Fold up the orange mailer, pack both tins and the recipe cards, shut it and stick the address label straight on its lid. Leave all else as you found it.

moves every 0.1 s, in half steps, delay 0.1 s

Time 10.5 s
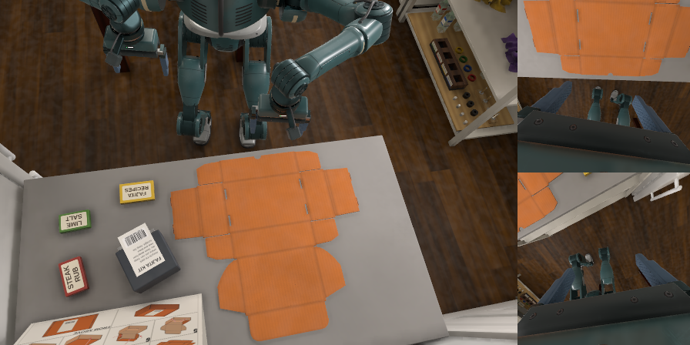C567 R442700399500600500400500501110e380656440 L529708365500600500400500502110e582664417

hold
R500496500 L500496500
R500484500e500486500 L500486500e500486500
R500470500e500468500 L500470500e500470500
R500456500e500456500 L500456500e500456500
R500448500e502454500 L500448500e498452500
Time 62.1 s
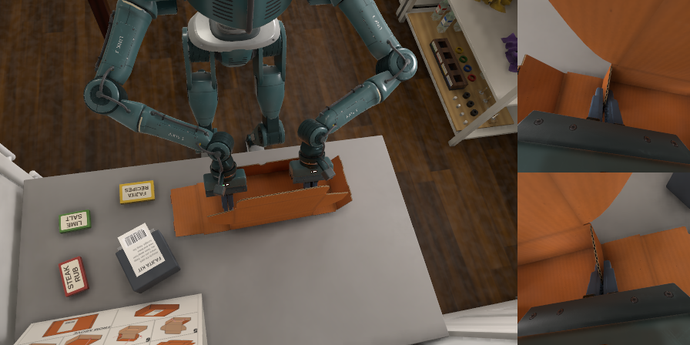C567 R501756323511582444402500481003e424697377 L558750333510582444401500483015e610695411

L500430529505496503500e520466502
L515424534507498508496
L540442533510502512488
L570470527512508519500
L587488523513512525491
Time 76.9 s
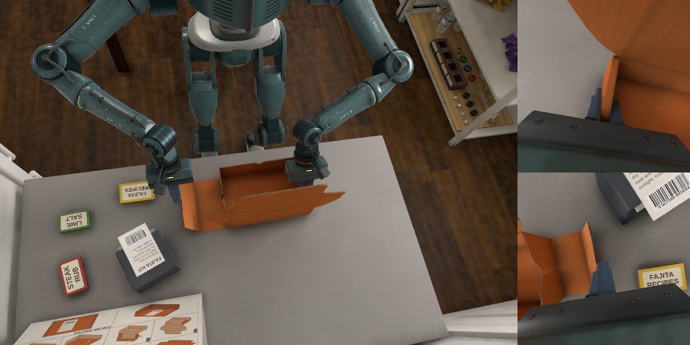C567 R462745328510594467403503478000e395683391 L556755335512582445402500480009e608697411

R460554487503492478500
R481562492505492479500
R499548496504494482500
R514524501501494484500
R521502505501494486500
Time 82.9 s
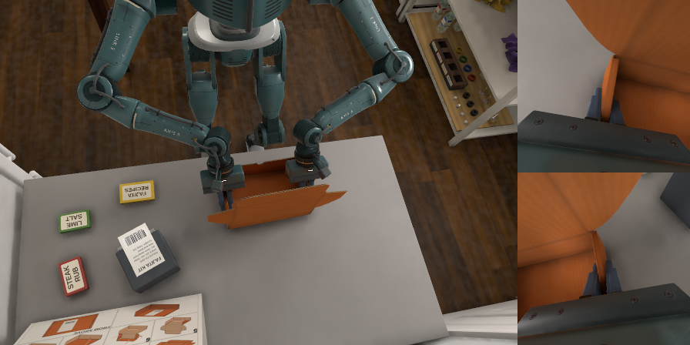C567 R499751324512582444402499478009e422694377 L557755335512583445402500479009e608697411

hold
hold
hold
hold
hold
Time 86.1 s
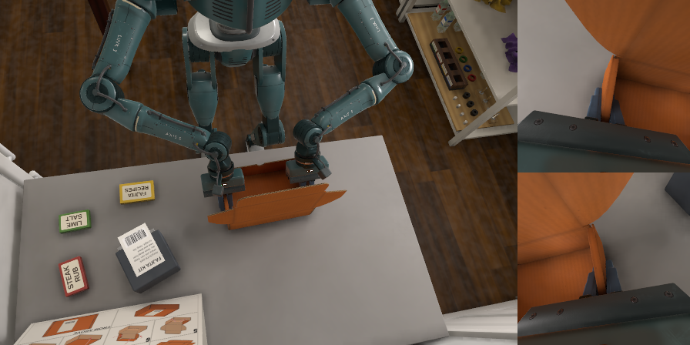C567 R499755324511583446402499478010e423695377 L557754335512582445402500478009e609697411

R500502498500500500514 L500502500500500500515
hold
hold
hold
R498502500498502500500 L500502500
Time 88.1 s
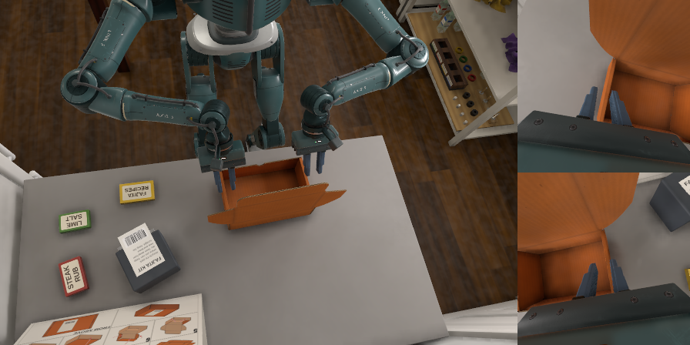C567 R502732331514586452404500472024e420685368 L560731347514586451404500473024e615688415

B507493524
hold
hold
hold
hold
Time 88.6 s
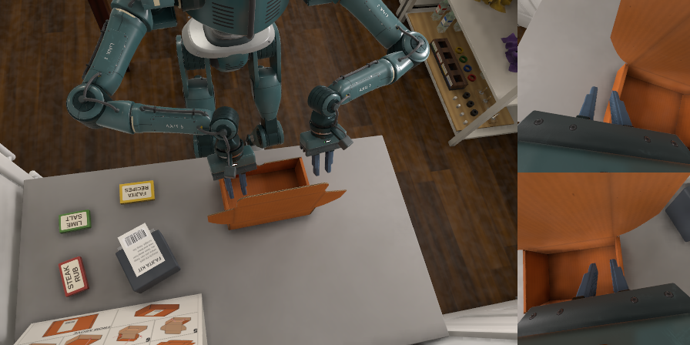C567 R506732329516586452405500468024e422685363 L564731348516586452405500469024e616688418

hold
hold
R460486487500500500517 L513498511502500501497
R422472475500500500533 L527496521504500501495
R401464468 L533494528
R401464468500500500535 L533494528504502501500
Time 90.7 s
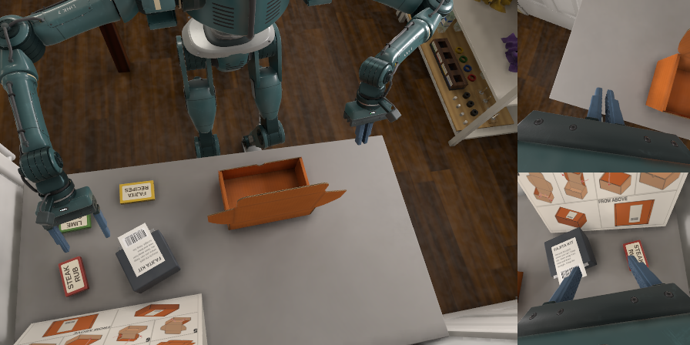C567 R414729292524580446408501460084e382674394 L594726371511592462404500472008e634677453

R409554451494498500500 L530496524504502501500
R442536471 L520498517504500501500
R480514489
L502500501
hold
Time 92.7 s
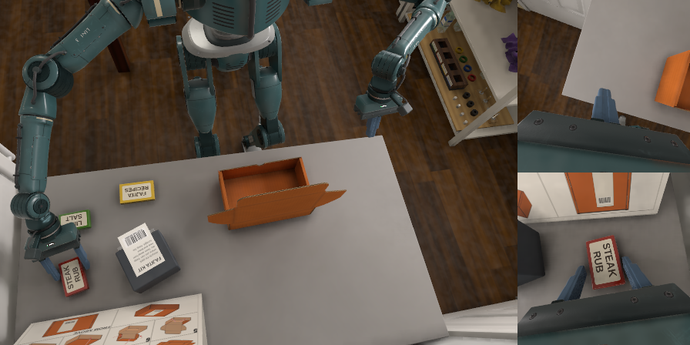C567 R402757281525579444409500459062e393687383 L599726375510593464404500472000e635675458

R500500500500500500494
hold
R500500500500500500494
hold
R500500500500500500494
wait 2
R500462500
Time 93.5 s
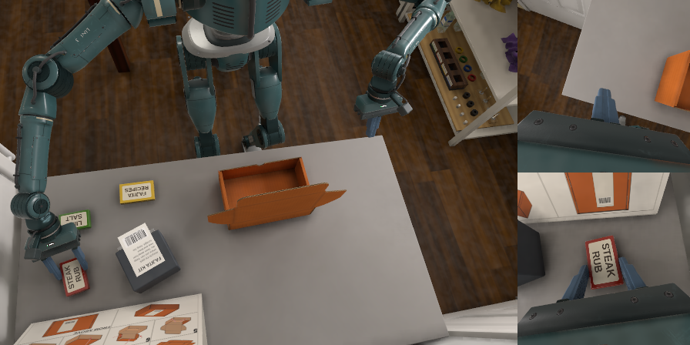C567 R402757281525579444409500459055e393687383 L599726375510593464404500472000e635675458

R504426501
R517408514
R537414529
R556418541
R569422552501502498500
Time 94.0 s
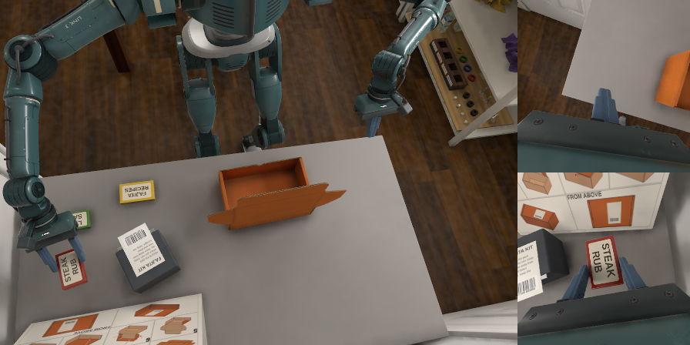C567 R408736286524579443408499460055e384676390 L599726375510593464404500472000e635675458

R576424556
R576424556
R576424556503500499500
R576424556502502501500
R576424556
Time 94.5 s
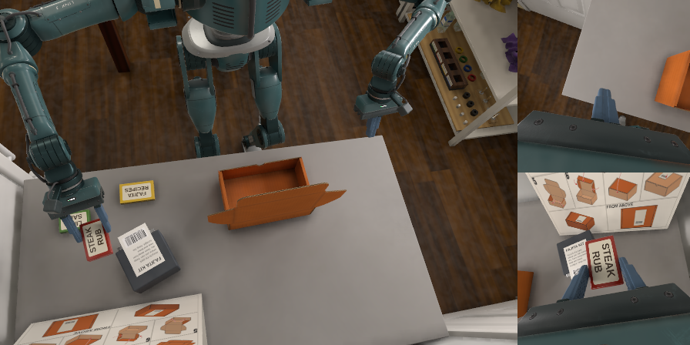C567 R428717301523579443407500462055e379670399 L599726375510593464404500472000e635675458

R576426556
R580432558501500498500
R586440560503500499500e507490485 Le500502500
R590448561
R593452562502498501500
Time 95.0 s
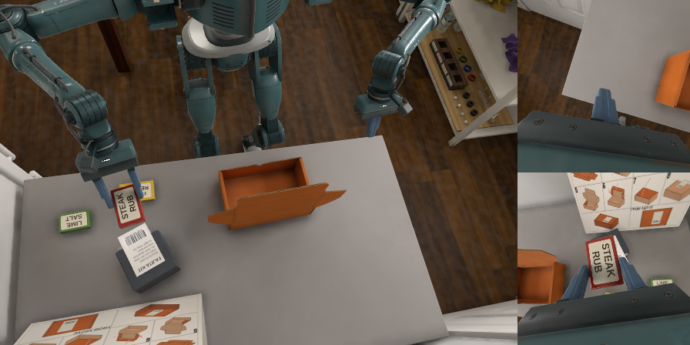C567 R449699316522579443407500463055e380667397 L599726376510593464404500472000e635675458

R593456564500496500500
R593456564501496498500
R593458564503496499500
R593458564502496501500e553482433 Le500500500
R593458564e563476430
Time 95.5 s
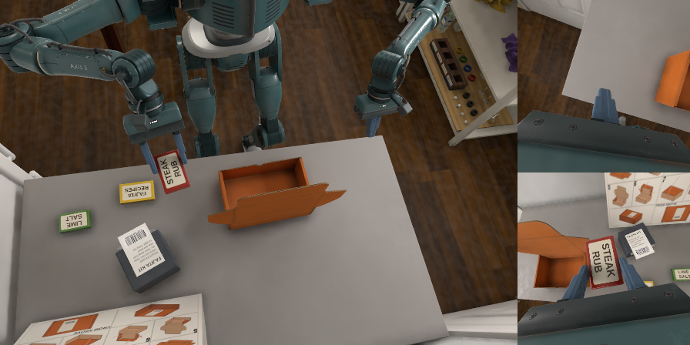C567 R473688333524579443408500461055e390665382 L599726375510593464404500472000e635675458

R593458562500498500500e576472428
R591470555e584478431
R588490546e588482438
R584522527500502500500e584494448
R579552509502506501500
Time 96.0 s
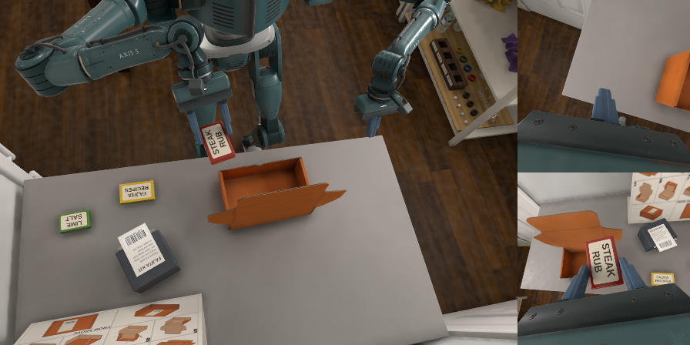C567 R496683345524579443408500461055e411660365 L599725375510593464404500472000e635675458

R575576495503508499500
R575588491501508498500
R573594488501510498500
R573594488500510500500
R574594486500510500500e576546487
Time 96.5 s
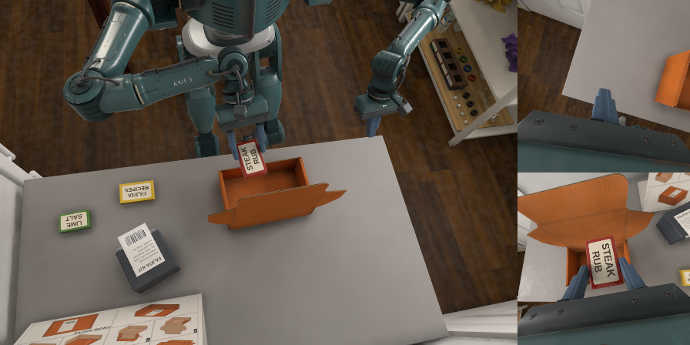C567 R516705343519579442405500469055e432670358 L599725375510593464404500472000e635676458

R574592486500510500500e580542493
R573594488500510500500e578544498
R569594489500508500500
R554592488501506498500
R535592488501504498500
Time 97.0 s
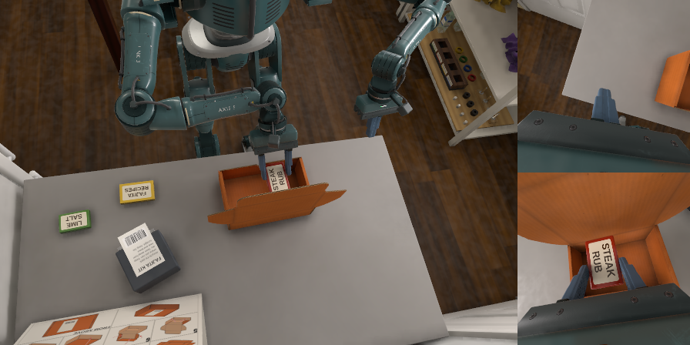C567 R534730340514579440403500477055e452683358 L599725375510593464404500472000e635676458

R518594491e519542513
R507592492
R500580494500500500500 L500500500
R497568495
R499552497
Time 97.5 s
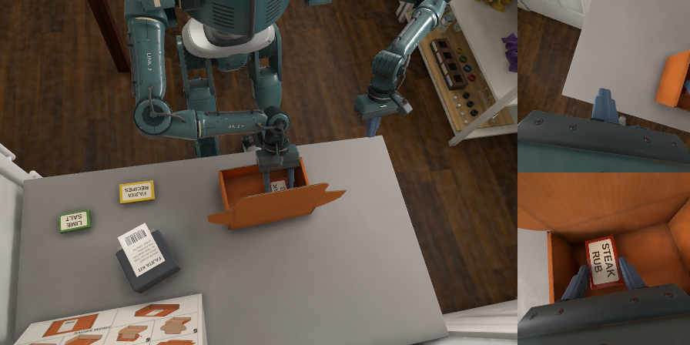C567 R536751339514579440402500478055e455693361 L599726375510593464404500472000e635675458

R501540498500500500513
R500522500
hold
hold
hold
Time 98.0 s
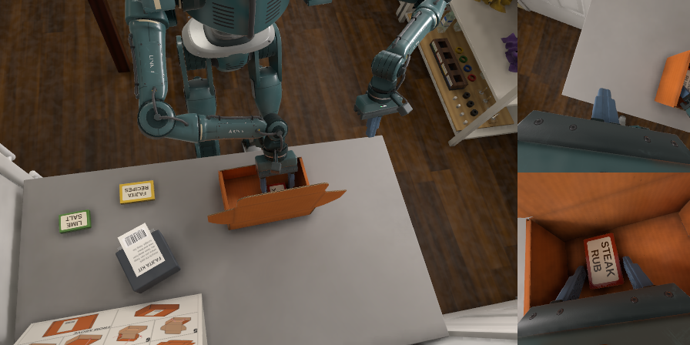C567 R536757338514579440403500478068e456696362 L599725375510593464404500472000e635675458

R498500499
hold
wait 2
R499466502e499478491
R499430504e494462485
R499404508e493454483
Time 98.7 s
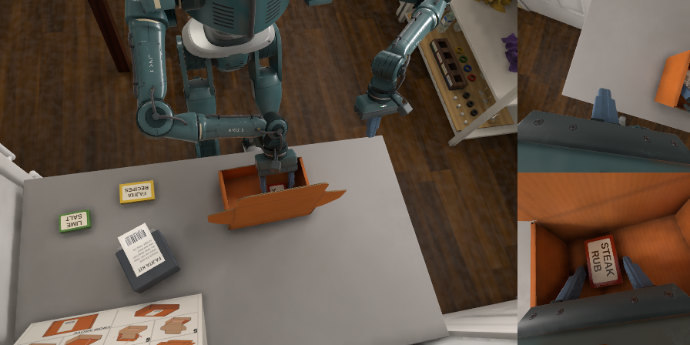C567 R536747339514579440402500478068e455692361 L599725375510593464404500472000e635675458

R494402513e490454484
R472408508503508499500
R446424499505516497504
R414444487508524494500
R396456479511530493505e416480500
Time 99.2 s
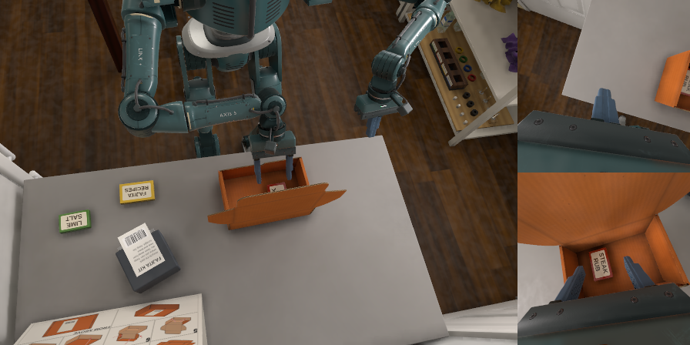C567 R525729340510581442401503488072e446683358 L599725375510593464404500472000e635675458

R386462475511534493500e408478506
R384462475513534494500e405482513
R383466477513534494500e407484520
R383470477513536494504e405482526
R383480477513536494500e412484532
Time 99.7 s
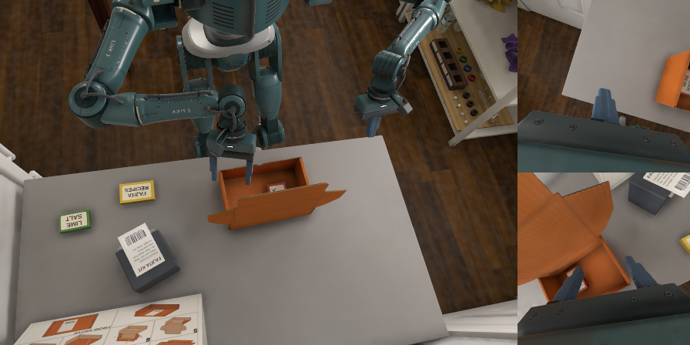C567 R495719333499586450402509519080e421678362 L599725375510593464404500472000e635675458

R385494477513536494500e416490538
R385512479513538494500e416494544
R383522479513538492500
R383528479513538492500
R385530479513538492500
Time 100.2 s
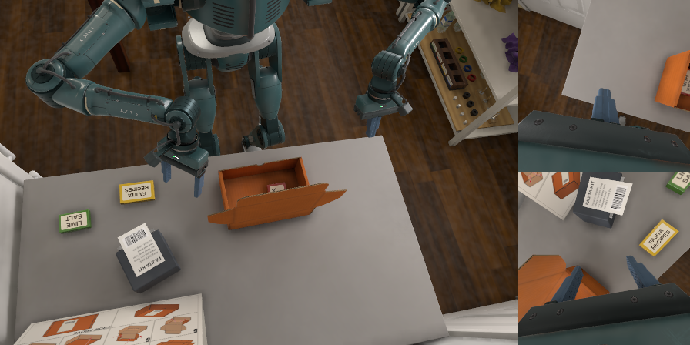C567 R465722328490592462415512551080e399677374 L599725375510593464404500472000e635675458

R385530477513538492500
R385530477513538492500
R385528479513536494500
R385526479513536494500
R385526477513536494500
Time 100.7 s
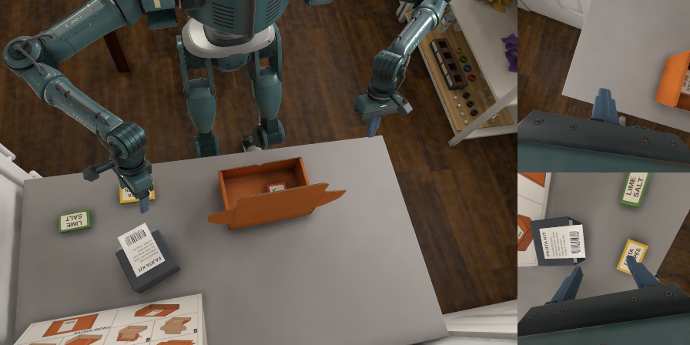C567 R435730323487597478438509578080e387675386 L599725375510593464404500472000e635675458

R385526477513536492500
R385526477513534492500e486490518
R385526479513534494500e489488513
R387524478511534493500e496496505
R393522480511532493500
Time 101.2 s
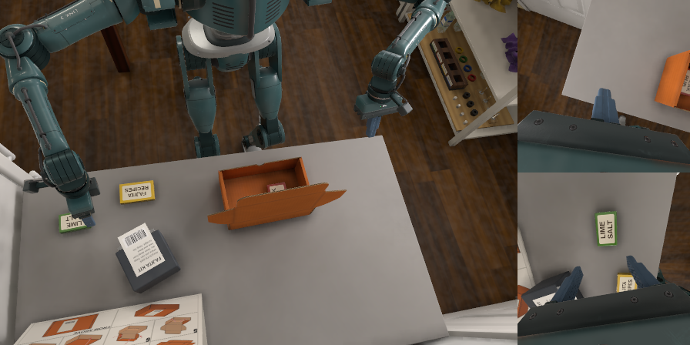C567 R405736317489599493466502594080e384674391 L599726375510593464404500472000e635676458

R432516488508520496500
R477506494502508501500
hold
hold
R500500500
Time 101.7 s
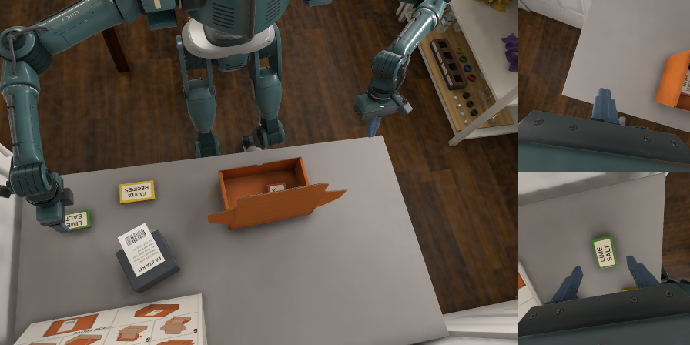C567 R396738315490599498475500597080e385674390 L599725375510593464404500472000e635676458

hold
R500516500
R498546499500502500500
R497568501500504500497
R497570501
R497562501500502500494
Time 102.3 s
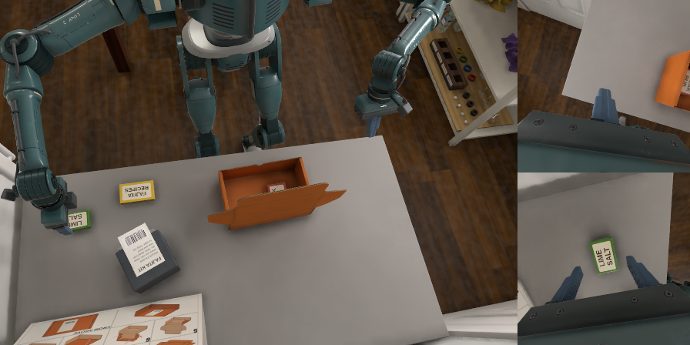C567 R396748316490599498477500597077e386678389 L599725375510593464404500472000e635676458

R498554499
R498540499
R498520499
hold
hold
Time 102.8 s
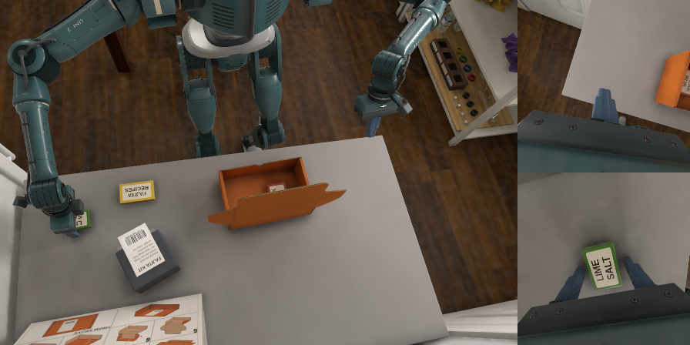C567 R395759316490599498477500597071e387681387 L599725375510593464404500472000e635676458

R500498500498500499494
hold
R500500500500500500494
hold
R500500500500500500494
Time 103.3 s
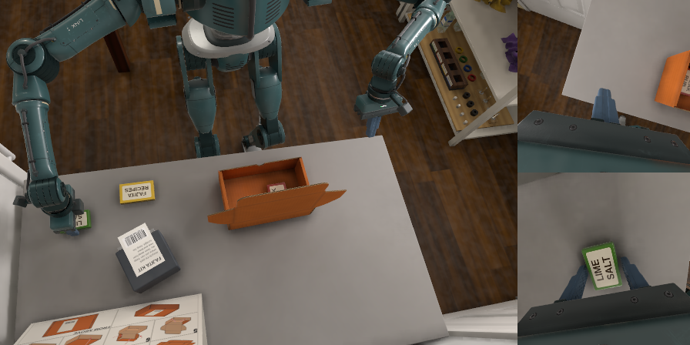C567 R395758316490599498477500597060e387681388 L599725375510593464404500472000e635676458

hold
R500500500500500500494
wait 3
R500500500500500500494
hold
hold
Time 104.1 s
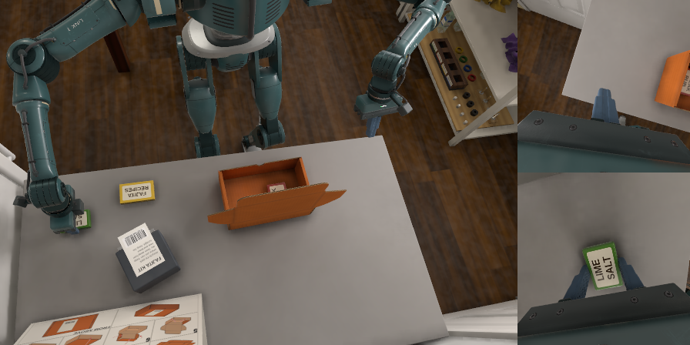C567 R395758316490599497477500597052e387680388 L599725375510593464404500472000e635676458

R502462501
R506428502500496500500
R527418509500486500500
R555436518500474500500
R584454527500460500500
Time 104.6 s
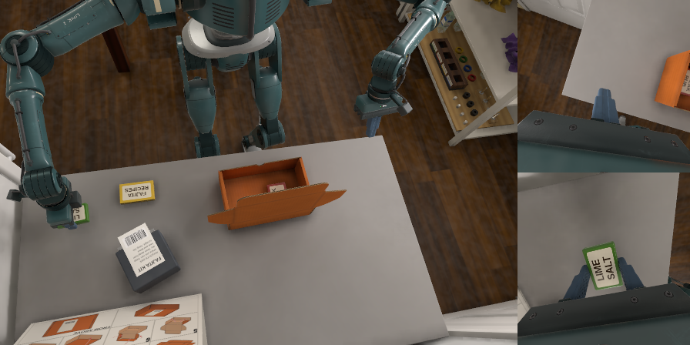C567 R401744317490599496468500595052e384676391 L599725375510593464404500472000e635676458

R605464534500450500500
R612468539502448501500
R614468537502448501500e509492486
R614466537500454500500
R612464537500458500500
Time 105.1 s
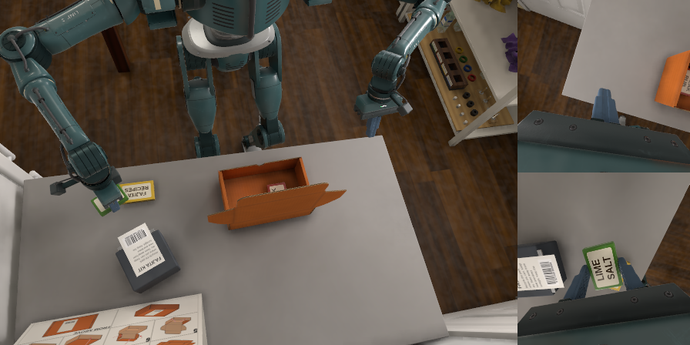C567 R429735326492599492430500571052e385674389 L599725375510593464404500472000e635675458

R612464539503462499500
R612462537503464499500
R610462536500464500500
R610464536500464500500
R611466534500464500500
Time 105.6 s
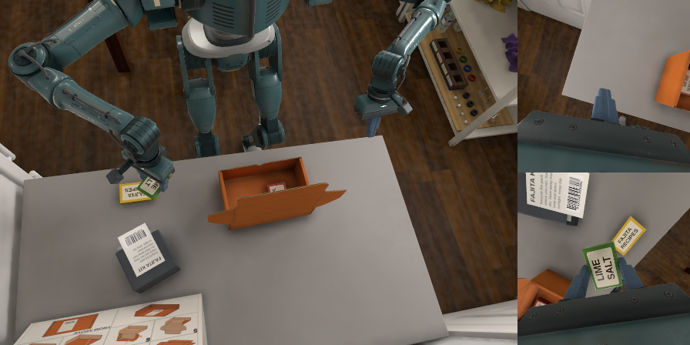C567 R458725336495599490410500544052e395676378 L599725375510593464404500472000e635675458

R612472530500464500500e567498444
R612486518500462500500
R614504506501462498500
R614522493501460498500
R614532485500458500500
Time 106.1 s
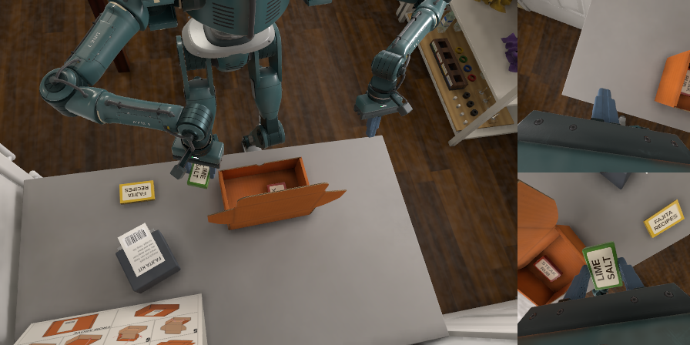C567 R491724339499599490400500507052e416678364 L599725375510593464404500472000e635676458

R616536481500458500500
R612540480499460497500
R590552483499468497500
R562564484498478499500e554520497
R532578487498488499500e528526503
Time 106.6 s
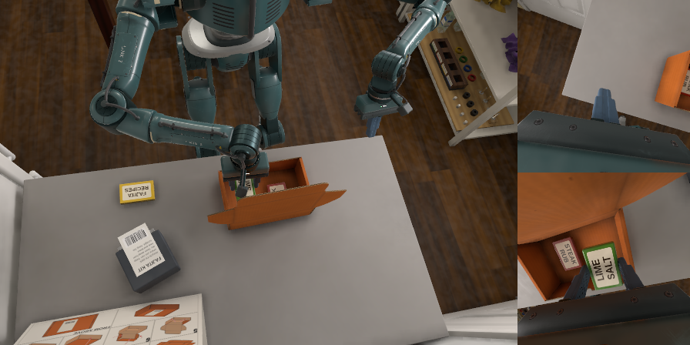C567 R513736335502600490402500480052e439684359 L599725375510593464404500472000e635675458

R511586491e512534508
R500584494
R500570494
R499554497
R498542499500500500513
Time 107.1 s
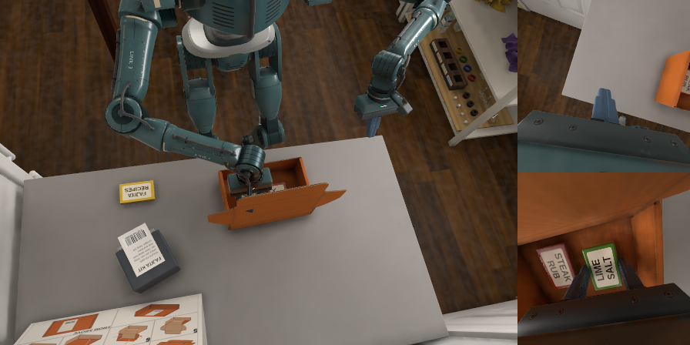C567 R514755334502599490403500478052e441692361 L599726375510593464404500472000e635675458

R498522499
hold
R500500500
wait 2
R499466502
R498430506
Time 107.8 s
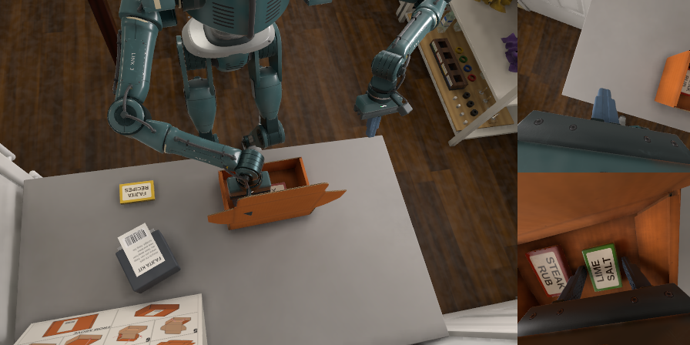C567 R514758334502599490403500478065e441693361 L599726375510593464404500472000e635675458

R498404508e487458487
R494404513500498500504e487454487
R477412513500488500500e469454492
R453428510500476500511e448464500
R427448506500460500500
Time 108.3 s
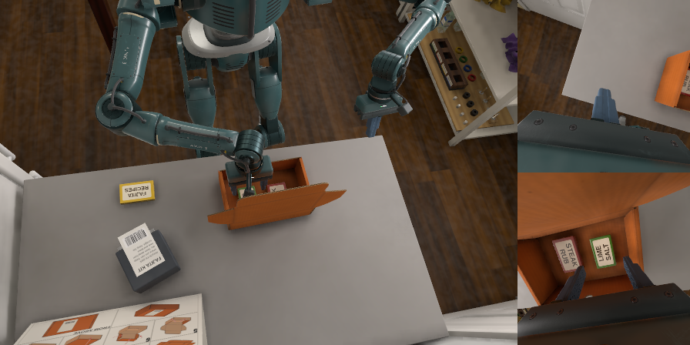C567 R511735336503599490404500472073e434682359 L599726375510593464404500472000e635676458

R411464502500450500507
R401476499499446502500
R399482501497444501500
R398496503498444499500
R396508502500444500500
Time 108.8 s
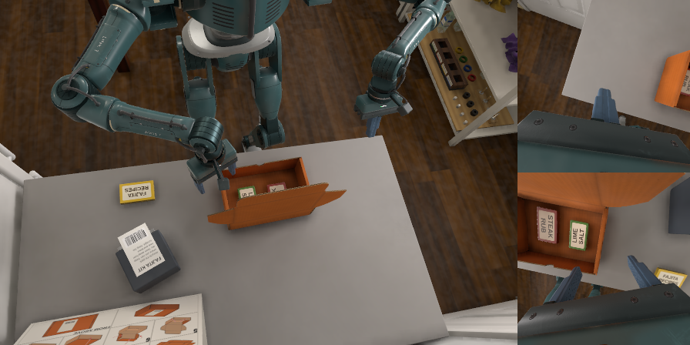C567 R484727337508599492430500429083e409678368 L599725375510593464404500472000e635676458

R394518501499444502500e416486557
R392526503499444502503
R394528503497444501500
R396526504497444501500
R399524501497444501500
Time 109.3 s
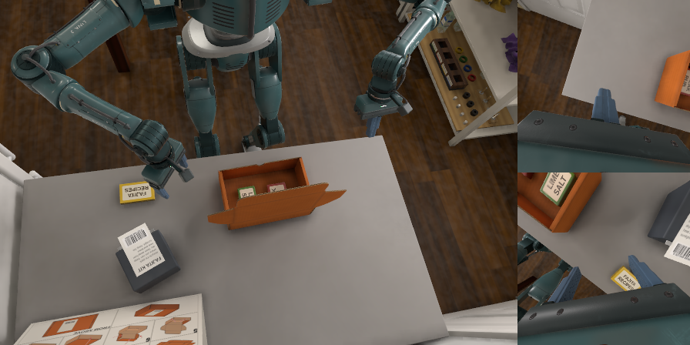C567 R459732338510599496468500405086e389675384 L599725375510593464404500472000e635675458

R399524501499444502500
R401524501499444502500
R409522502499448502500
R443512500499466502500
R479504501
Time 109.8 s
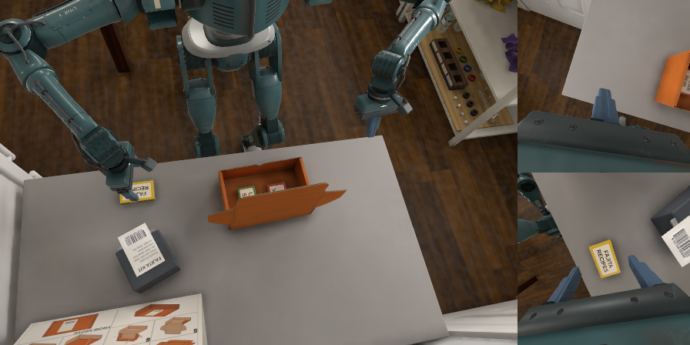C567 R434738338510599502516500401086e381672395 L599725375510593464404500472000e635675458

R498500499500498500500
hold
hold
R500532500
R499562502500502500496
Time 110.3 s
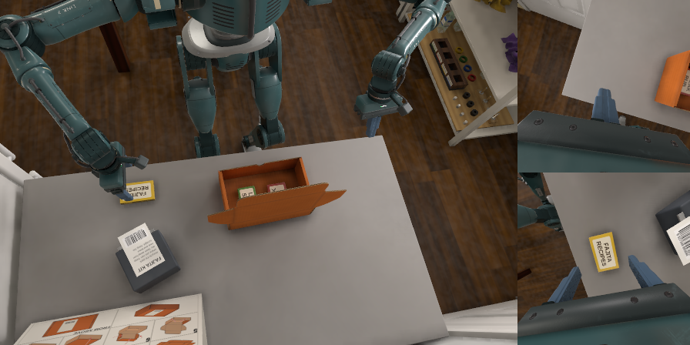C567 R433740338510599502518500402086e381673395 L599725375510593464404500472000e635675458

R499574502
R499566502500500500494
R502558501498500499493
R502548501
R500528500
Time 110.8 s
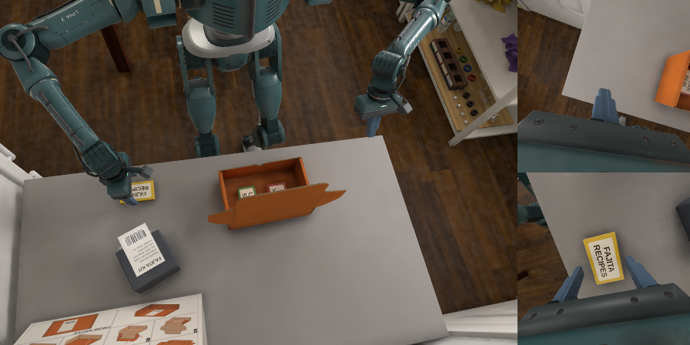C567 R433756339511599502518500402075e383677393 L599725375510593464404500472000e635675458

R500510500
hold
R500500500500500500494
hold
R500500500500500500494
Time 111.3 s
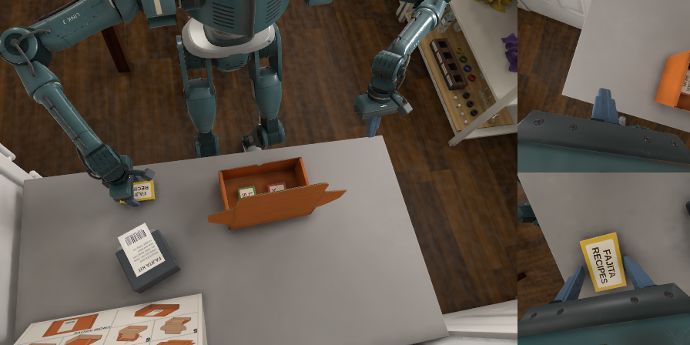C567 R433758339511599502517500402069e383677393 L599725375510593464404500472000e635675458

hold
R500500500500500500494
hold
R500500500500500500494
hold
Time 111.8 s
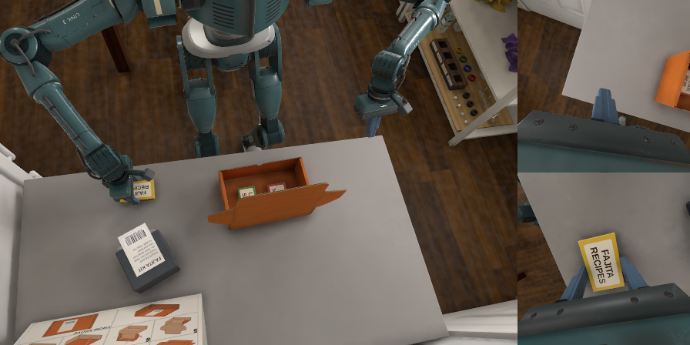C567 R433758339511599502517500402057e383677393 L599725375510593464404500472000e635675458

R500500500500500500494
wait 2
R502462501
R506428502500502500500
R519422500500514500500
R538442500502526501500e507484485
R559462500502540501500e514494475
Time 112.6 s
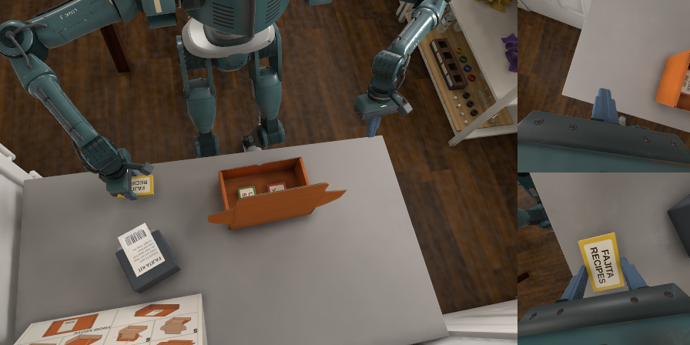C567 R436746339511599501511499401057e382674393 L599725376510593464404500472000e635675458

R573474501503550499500
R579480503503554499500
R582478501503556499500
R582476499503556499500
R583470502501556498500
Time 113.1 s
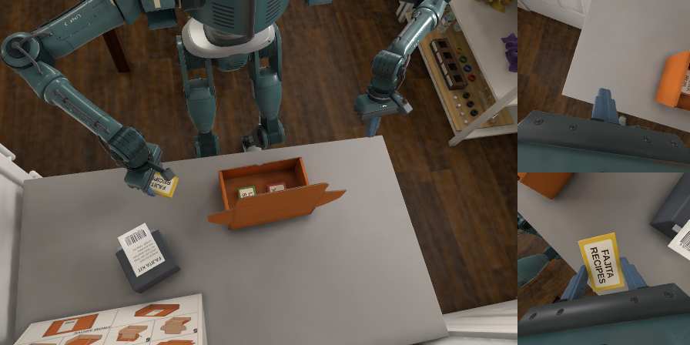C567 R455739339510599497466500406057e390676383 L599725375510593464404500472000e635675458

R585464503500556500500
R587458503502556501500
R588456501503556499500
R588460501503554499500
R593472499503552499500
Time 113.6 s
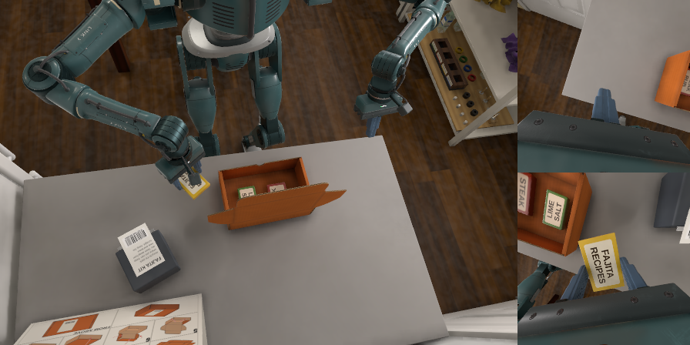C567 R478729339507599492424500435057e406678370 L599725375510593464404500472000e635675458

R599488494500548500500e592500450
R607508489500542500500
R608524485501536498500
R600538484501532498500
R585548484501526498500
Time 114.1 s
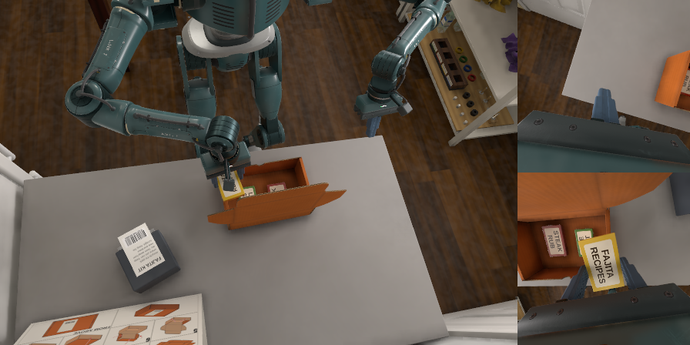C567 R505729336503599490405500468057e432681359 L599725375510593464404500472000e635675458

R553566486500516500500
R523582488
R505580491
R500568494499500497500e502524507
R499554497
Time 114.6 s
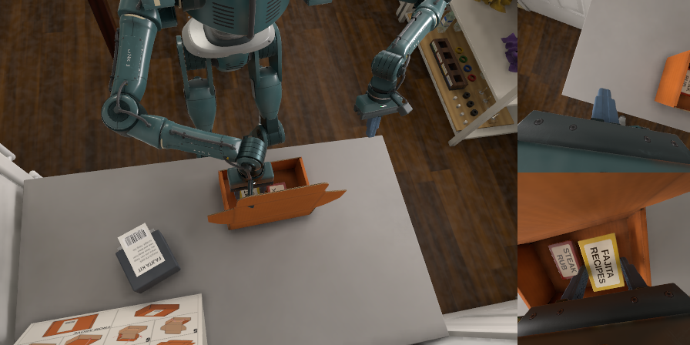C567 R514747334502599490403500478057e441689360 L599725375510593464404500472000e635675458

R498540499500500500513
R500524500
R500508500
hold
hold
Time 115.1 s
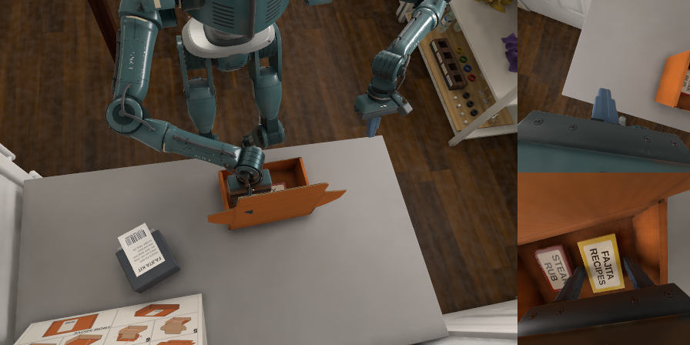C567 R514754333502599490403500477070e441691361 L599725375510593464404500472000e635675458

hold
R501500496 L490498486511484518500
R500500494502500501500 L478496470522468537500
R503502490504500501500 L471494459527462547500
R502502492504500501500 L471494461527462547500
R502502494504500501500 L472492463527460547500
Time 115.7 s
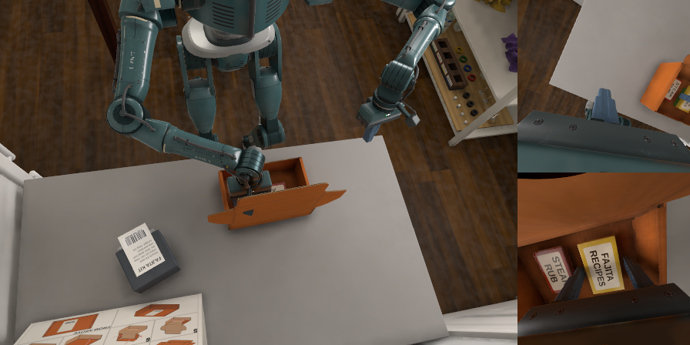C567 R515755332502600492403500477070e443691360 L594725368489598481417480448000e632678446

R501502492504500499500 L471490461527460547500
R502506492506500500500 L471490461527462547500
R502508494506500502500 L471488459527462547500
R502510494506500502500 L471488459527460547500
R502510494506500502500 L472486457527460547500e481512462
